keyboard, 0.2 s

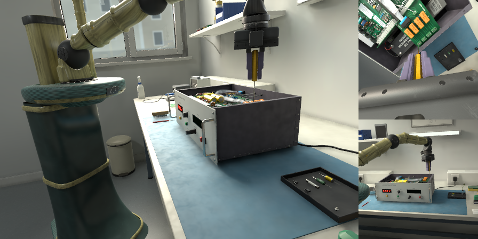R 211 59 609, 0 100 0, 96 0 -28, 15. Camera 307, -2 27 96, 100 8 0

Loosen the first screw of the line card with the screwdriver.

> f1 x14
